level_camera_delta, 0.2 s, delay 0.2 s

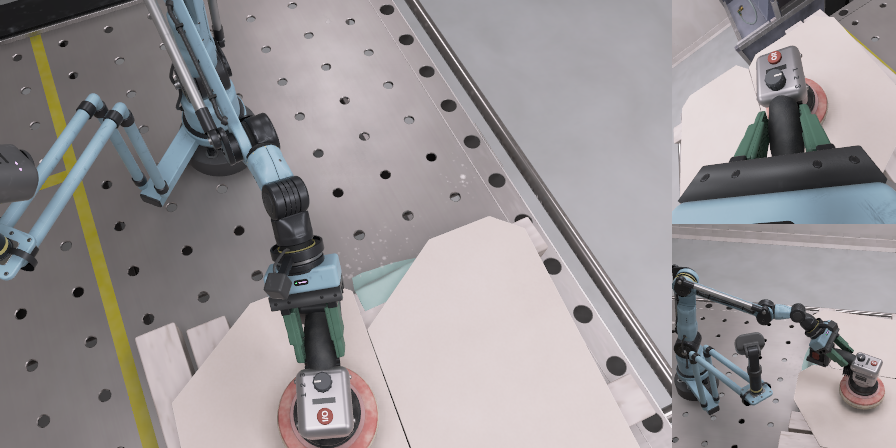R -26 815 220, 19 67 -72, -98 17 -10, 43. Camera 1035, 0 89 45, 100 1 0

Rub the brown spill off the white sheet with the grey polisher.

R478513484498503500491
